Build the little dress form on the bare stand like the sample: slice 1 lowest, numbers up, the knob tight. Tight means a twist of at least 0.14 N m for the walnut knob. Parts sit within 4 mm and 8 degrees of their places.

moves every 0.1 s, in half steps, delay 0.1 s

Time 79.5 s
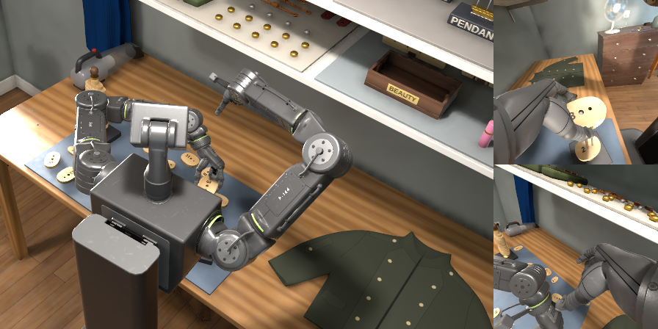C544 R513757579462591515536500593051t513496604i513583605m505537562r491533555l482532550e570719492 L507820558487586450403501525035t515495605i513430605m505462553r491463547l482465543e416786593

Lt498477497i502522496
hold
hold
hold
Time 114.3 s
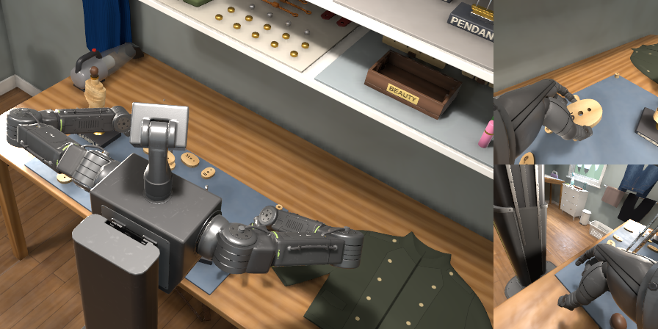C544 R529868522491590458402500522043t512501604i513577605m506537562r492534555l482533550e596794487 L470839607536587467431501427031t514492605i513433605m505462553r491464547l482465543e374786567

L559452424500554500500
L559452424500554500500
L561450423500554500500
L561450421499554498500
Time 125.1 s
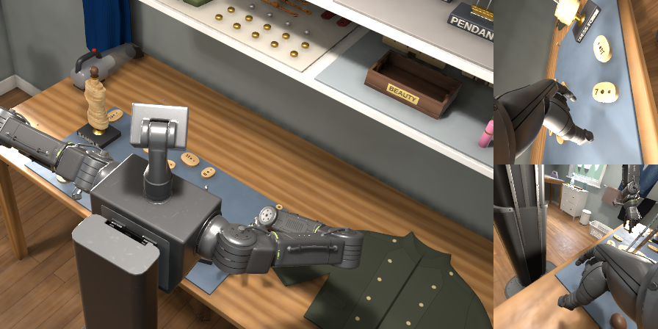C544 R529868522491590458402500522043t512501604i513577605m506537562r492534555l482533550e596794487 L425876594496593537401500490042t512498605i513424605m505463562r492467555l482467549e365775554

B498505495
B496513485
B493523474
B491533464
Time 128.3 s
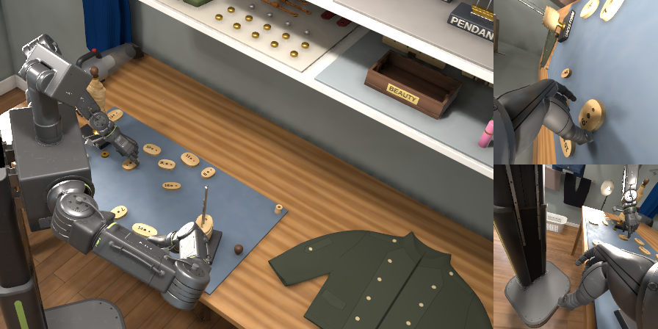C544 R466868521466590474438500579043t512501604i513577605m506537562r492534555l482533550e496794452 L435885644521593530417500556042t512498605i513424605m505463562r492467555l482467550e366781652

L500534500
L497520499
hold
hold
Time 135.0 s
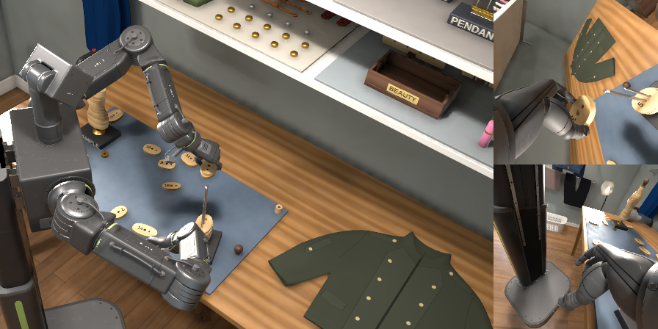C544 R466868521466590474438500579043t512501604i513577605m506537562r492534555l482533550e496794452 L506811570509593536403501522027t511488604i512433605m505462553r491464547l482465542e446747624

L496500502
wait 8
L497498490498500501500e504494491
L496498480e509484479
L496498459e517474461
L493500442496500500500e525480450
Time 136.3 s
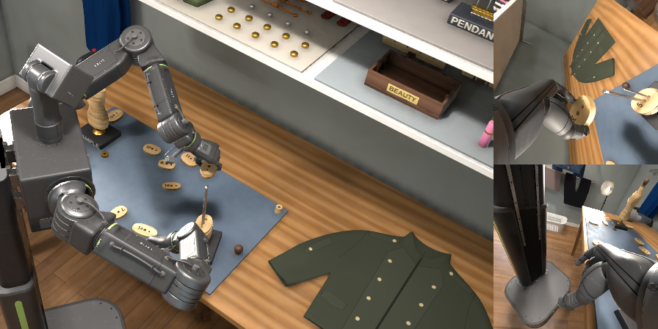C544 R466868521466590474438500579043t512501604i513577605m506537562r492534555l482533550e496794452 L506811569509593536403501522027t511488604i512433605m505462553r491464547l482465542e446746623

L494508435
L496514438496500500500t503483497
L496520459
L496522477
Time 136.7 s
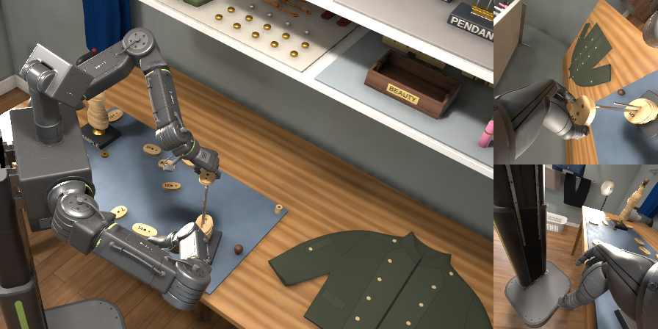C544 R466868521466590474438500579043t512501604i513577605m506537562r492534555l482533550e496794452 L506812560509593534402501522027t511488604i512433605m505462553r491464547l482465542e450744616

hold
hold
hold
hold
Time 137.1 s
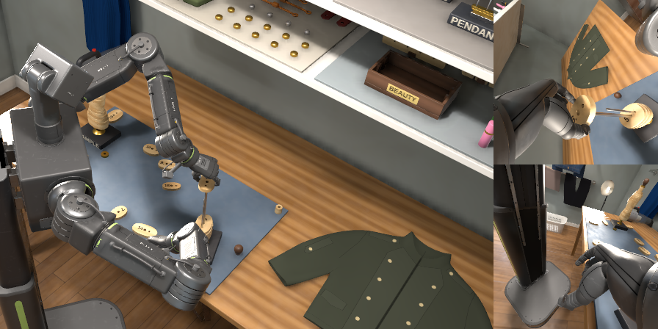C544 R466868521466590474438500579043t512501604i513577605m506537562r492534555l482533550e496794452 L506815557509594534402501522027t512488604i512433605m505462553r491464547l482465542e452745613

hold
L496502502t500482497i502518496
L496504502499498498500
L496508502
L496510502
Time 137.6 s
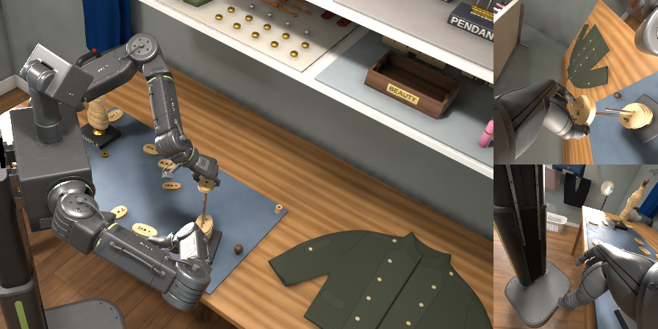C544 R466868521466590474438500579043t512501604i513577605m506537562r492534555l482533550e496794452 L506816557509594533402501522027t511488604i512434605m505462553r491464547l482465542e453746613

L497512499i502519497
L497514499t501481497
L497514499
L496514502
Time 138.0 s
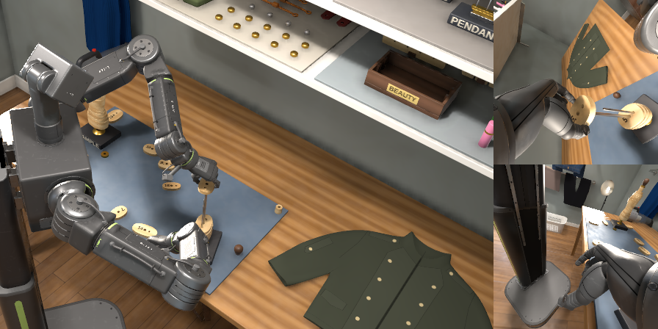C544 R466868521466590474438500579043t512501604i513577605m506537562r492534555l482533550e496794452 L506818557509594533402502521027t511488604i512433605m505462553r491464547l482465542e453747613

L496514502
L496514502t501482497i502518496
L498512501
hold
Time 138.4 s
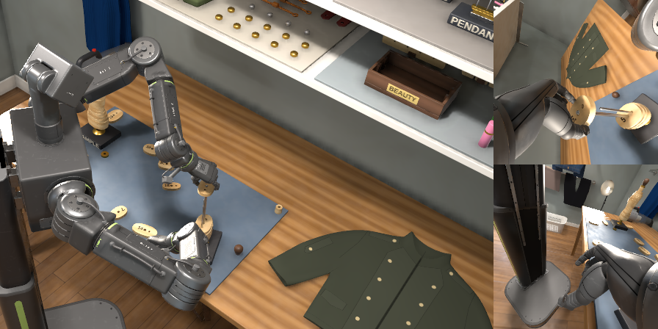C544 R466868521466590474438500579043t512501604i513577605m506537562r492534555l482533550e496794452 L505820557509594533402502521027t511488604i512434605m505462553r491464547l482465542e454748613

hold
L496500500
hold
hold
hold
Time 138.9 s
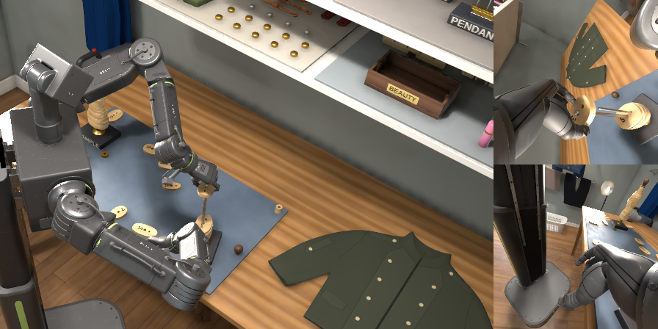C544 R466868521466590474438500579043t512501604i513577605m506537562r492534555l482533550e496794452 L505821557509594533402502521027t511488604i512434605m505462553r491464547l482465542e454749613

hold
L499496503494502501500
L499496503489504501500
L498496505480504502500e484504529
L498498505472502504500
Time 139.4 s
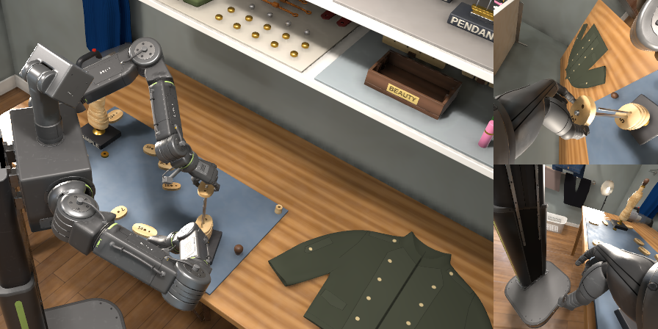C544 R466868521466590474438500579043t512501604i513577605m506537562r492534555l482533550e496794452 L506821557509595531402502522027t511488604i512434605m505462553r491464547l482465542e454749614

L498498508464500506500
L498498508457500510500
L499500510453502510500
L500500509451502511500t503482497i502519497
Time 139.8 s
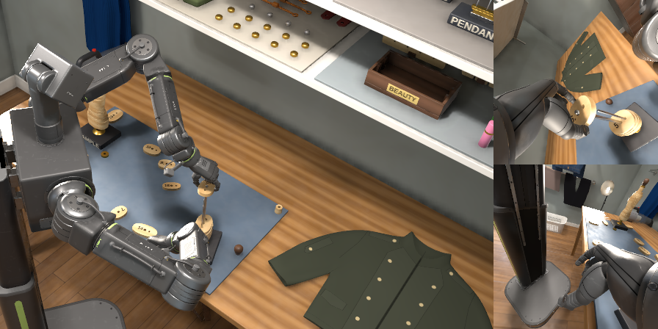C544 R466868521466590474438500579043t512501604i513577605m506537562r492534555l482533550e496794452 L506821557506599515403502522027t510488604i512434605m505462553r491464547l482465542e450752621

L500504509449502512500
L500504509449502512500
L499506507449500512500
L499506507448500510500
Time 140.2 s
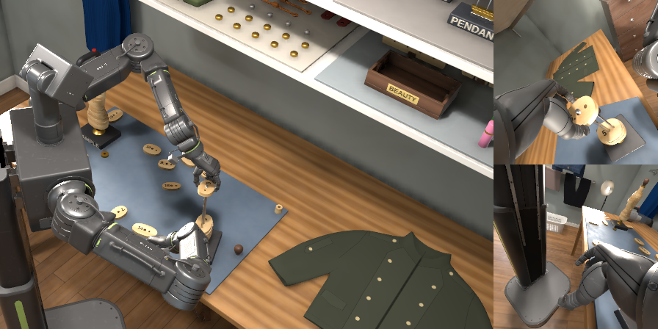C544 R466868521466590474438500579043t512501604i513577605m506537562r492534555l482533550e496794452 L506821558499599489403502523027t511488604i512433605m505462553r491464547l482465542e445758631

L499506507448500510500
L498508508448502510500i502517497
L499508507448502510500e474546528
L499510507455500509500e475542525
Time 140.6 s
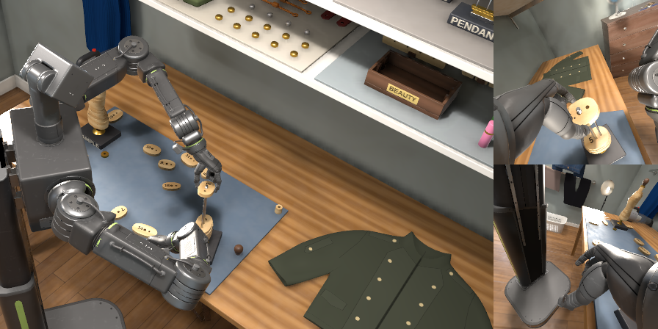C544 R466868521466590474438500579043t512501604i513577605m506537562r492534555l482533550e496794452 L506822558493593463403502523027t511488604i512433605m505462553r491464547l482465542e440766637

L499518503480500504500e491520509
L497528499504498498500e510508492
L498536496514498497500e517502486
L498540496
